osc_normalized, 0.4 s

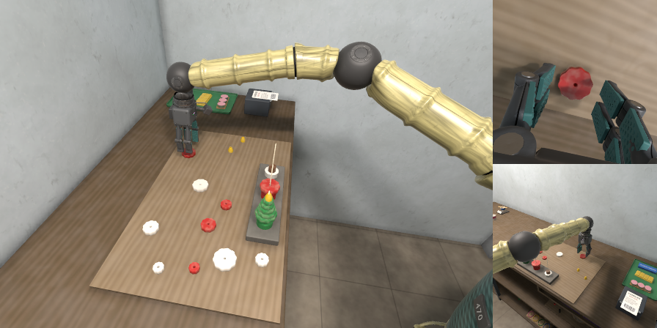R 1004 -248 60, 1 0 -100, -28 96 0, 59. Camera 519 374 607, 30 -71 -64, -90 -43 5

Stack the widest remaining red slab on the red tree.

[-0.005, 0.009, -0.150, 0.000, 0.000, 0.000, -0.05]
